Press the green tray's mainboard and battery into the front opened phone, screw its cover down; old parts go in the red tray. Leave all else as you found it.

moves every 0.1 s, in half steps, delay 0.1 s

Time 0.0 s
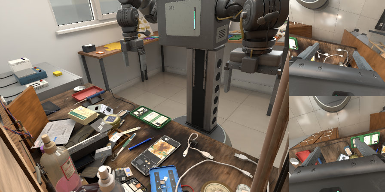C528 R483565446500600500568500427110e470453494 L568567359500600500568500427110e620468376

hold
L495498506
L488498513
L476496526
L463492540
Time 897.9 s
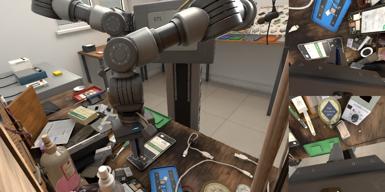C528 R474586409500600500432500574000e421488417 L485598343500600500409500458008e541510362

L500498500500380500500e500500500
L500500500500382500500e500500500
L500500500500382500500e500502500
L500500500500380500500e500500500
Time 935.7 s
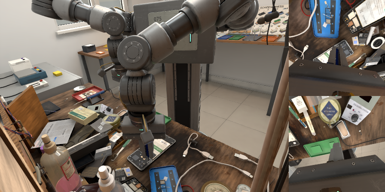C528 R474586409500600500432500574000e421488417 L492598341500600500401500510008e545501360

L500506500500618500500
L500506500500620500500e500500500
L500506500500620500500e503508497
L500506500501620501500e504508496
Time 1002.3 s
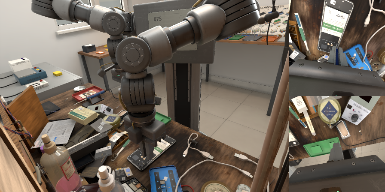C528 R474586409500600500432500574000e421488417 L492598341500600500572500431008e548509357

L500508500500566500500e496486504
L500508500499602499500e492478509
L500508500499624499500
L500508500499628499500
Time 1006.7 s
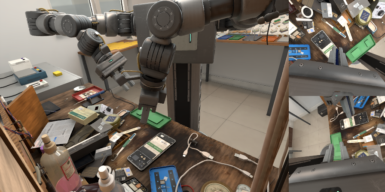C528 R481566394559574469436520426020e389506451 L491579363472595515507487599008e571501349

R507482490467474497500 L498466558540432507500
R504488493479482497500 L498466558543432507500
R503496497490492499500 L499466557545434504500e538526491
R501500499497498500500 L499466554547438502500
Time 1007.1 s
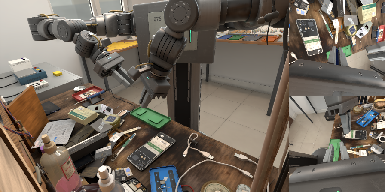C528 R482562392568565465453501412020e386511455 L491572374457588522463460584008e580508346

L499468548544444502500
L499474543538454500500
L498482531530468500500
L499488521520478499500
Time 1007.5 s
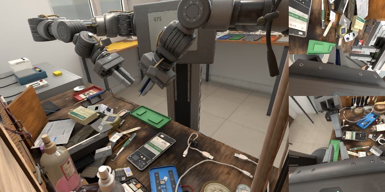C528 R482562392568564464454500411020e386511456 L491566384446579528436439548008e586513345

L500494511510490501500
L500498503503496500500
hold
hold
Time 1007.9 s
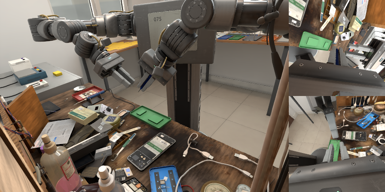C528 R482562392568564465454500411020e386511455 L490564387443576530432436535008e587515344

hold
hold
hold
hold
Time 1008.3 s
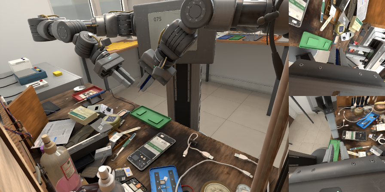C528 R482562392568564465454500411020e386511455 L490564387443577530432436535008e587515344

R504502498
R508506497
R515514492
R521520489e512502473
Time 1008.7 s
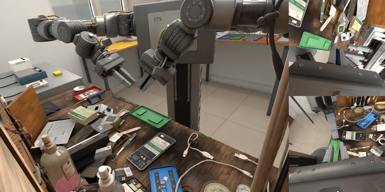C528 R483562391568564465454500411020e387512455 L490564387443577530432436535008e587515344

R525522488e513506468
R522520488
R517516491
R511510494
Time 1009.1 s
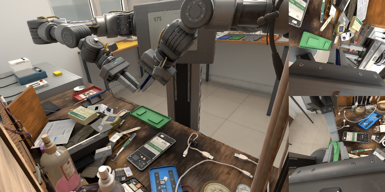C528 R487566389568564465454500411020e389513449 L490564387443577530432436535008e587514344

hold
R503502500
hold
hold
R500500500500500500480
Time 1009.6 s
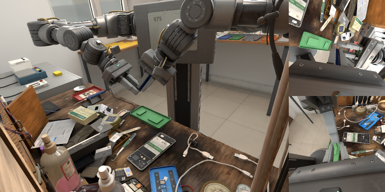C528 R489568388568564465454500411020e390515447 L490564387443577530432436535008e587514344

hold
hold
hold
hold
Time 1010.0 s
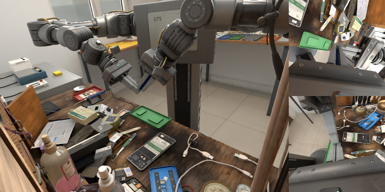C528 R489568388568564464454500411001e390515447 L490564387443577530432436535008e587514344

hold
L500498500500500500520
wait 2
L500500500
hold
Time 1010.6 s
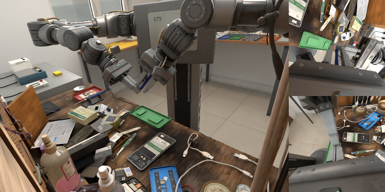C528 R489568388568564465454500411001e390515447 L490564387443577530432436535028e587514344

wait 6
L500498500
hold
hold
hold
R497502500
R494506503
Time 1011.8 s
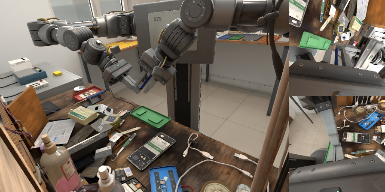C528 R489568388568564465454500411001e390515447 L490564387443577530432436535028e587514344

R492512506
R489514506 L501500501
R489516506 L503500506
R489514506 L508500512
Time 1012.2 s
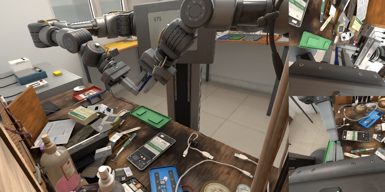C528 R487571389568564465454500411001e388517449 L491564388443577530432436535028e588514344

R492510506 L514500524
R494506503 L524498530497500497500
R500504500503502500500 L541494532494500489500
R501506496508506500500 L556490525491500481500
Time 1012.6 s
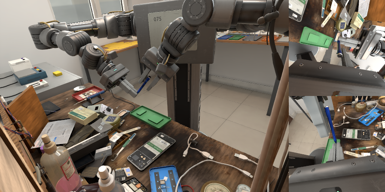C528 R485573390568564465454500411001e388518450 L494564392444578529431437536028e588514344

R504510493520514502500 L573486510485500469500
R507516490530524503500 L587482491480500460500e495396520
R509522484540536504500 L597478478475500453500e491384530
R509530481548544507500 L601476473475500450500e492374541
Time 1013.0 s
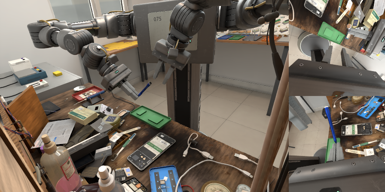C528 R486575388563571467443513419001e390516446 L510561393463591519419459542028e587499347

R511532480553552508500 L594476475477500451500e488380549
R511532480551556509500 L581476477480500457500e489394550
R511532480547558511500 L560482482485500469500e491420546
R509530478546560512500 L539488487489500479500e494444533
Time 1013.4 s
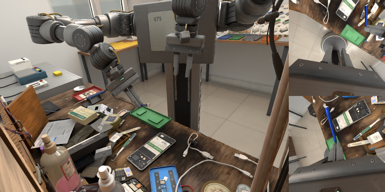C528 R488582384548584475417533455001e400510431 L528556388493600503411493546028e586476355

R509530478542562514500 L520496494
R511530480540564515500 L508498497
R509530478536566517500
R511528480532566519500e583484443
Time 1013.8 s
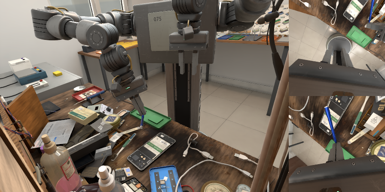C528 R490588380530594485405531505001e414506417 L532555387500600500411499546028e585469360

R511528480529568521500 L499500501
R509528481525568523500
R508526483519562520500
R506522484515552519500
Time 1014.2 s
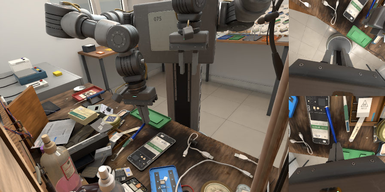C528 R492594375510599494416512553001e432504406 L532555387500600500411500546028e585469360

R504516490511538515500e559492478
R503508494505524510500e545482487
R501502496502512504500e521486495
R501500499
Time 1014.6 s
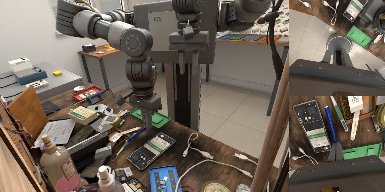C528 R493597373500600500432500573001e444503400 L532555387499600500411499546028e585469360

hold
hold
hold
hold
hold
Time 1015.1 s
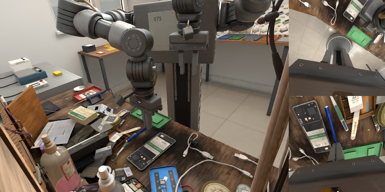C528 R493597373500600500432500573001e444503400 L532555387500600500411499546028e585469360

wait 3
R500506500
R500512500
R500520500
R500526500
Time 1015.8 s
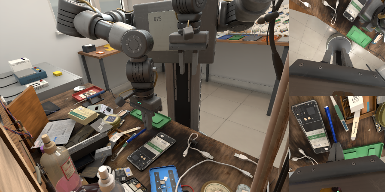C528 R493598373500600500432500573001e444504400 L532555387499600500411499546028e585469360

R501530501
R500528500
R500520500
R500514500
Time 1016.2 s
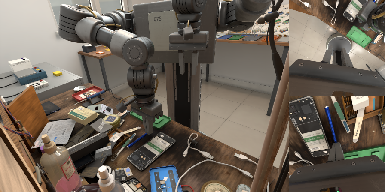C528 R493604373500600500432500573001e445508400 L532555387499600500411499546028e585469360

R500508500
hold
hold
R501502501500500500513
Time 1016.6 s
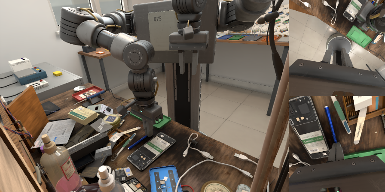C528 R493606373500600500432500573001e445509399 L532555387499600500411499546028e585469360

hold
hold
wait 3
R500498500
R500494500
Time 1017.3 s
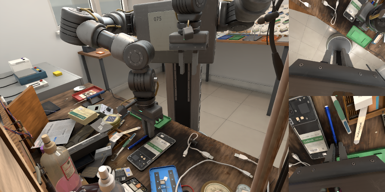C528 R493606373500600500432500573014e445509399 L532555387500600500411499546028e585469360

R499484499
R496472496500500500540
R488454489500500500540
R480440484500500500540e492450512
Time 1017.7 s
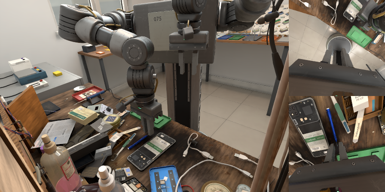C528 R493602373500600500432500573022e445507400 L532555387499600500411499546028e585469360

R475430477500500500531
R474430476
R479444481
R485462486
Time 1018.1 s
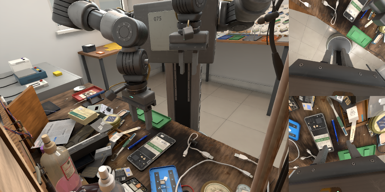C528 R488588368500600500432500573060e442497402 L532555387499600500411499546028e585469360

R493482493
hold
hold
hold
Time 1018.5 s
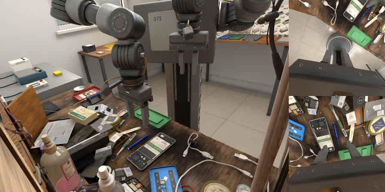C528 R486584367500600500432500573060e442494404 L532555387500600500411499546028e585469360

hold
hold
hold
hold
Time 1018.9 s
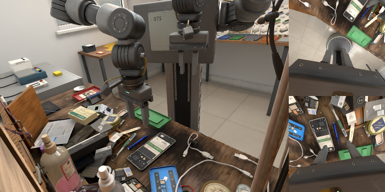C528 R486585367500600500432500573060e442494404 L532555387499600500411499546028e585469360

hold
hold
hold
hold
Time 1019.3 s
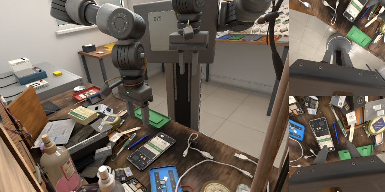C528 R486585367500600500432500573060e442494404 L532555387499600500411499546028e585469360

done
